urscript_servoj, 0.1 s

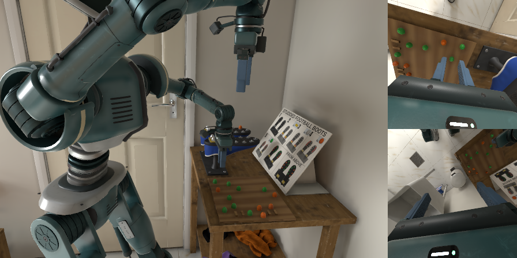R joints 129 2 -97 71 128 -97 69, 413 52 487, 0 0 -100, 0 100 0, 110. L joints 21 76 -41 124 68 -82 66, 324 338 121, 0 0 -100, -39 92 0, 28. Torso joints 438. Base. Camera 475 -613 583, -26 91 -32, 96 28 2
servoj([2.2459, 0.0323, -1.6993, 1.2435, 2.2419, -1.6965, 1.2097]) # right
rq_move(0) # right
servoj([0.3715, 1.3290, -0.7170, 2.1695, 1.1943, -1.4302, 1.1523]) # left
rq_move(190) # left
set_torso([0.438])
set_base([0.000, 0.000, 0.0000])

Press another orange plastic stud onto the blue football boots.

servoj([0.3449, 1.2025, -0.7803, 2.1410, 1.0557, -1.4331, 1.2071]) # left
set_base([0.000, 0.000, -0.0004])
